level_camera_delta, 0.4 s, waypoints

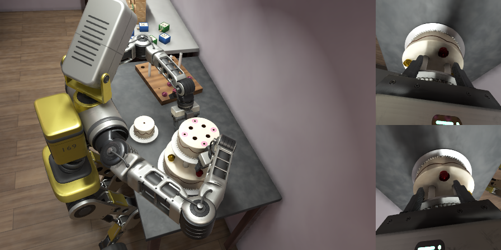R 202 904 597, -10 97 24, -90 1 -44, 73. L 116 903 772, 13 97 -22, 89 -1 45, 73. Base. Camera 1062, 11 74 66, 99 -14 0

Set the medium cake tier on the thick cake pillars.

R498503503501499500499 L500505497500500500499 B500500500
